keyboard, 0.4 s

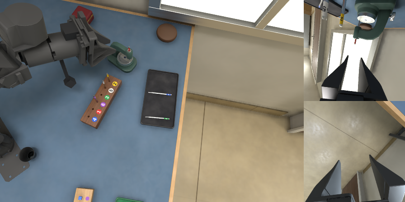R 265 493 -181, 0 100 3, -55 -2 84, 75. L -76 465 307, 84 25 47, -49 1 87, 30. Camera 1372, 8 94 32, 100 -8 0

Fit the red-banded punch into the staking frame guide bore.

L> a17 r18 s11 i1
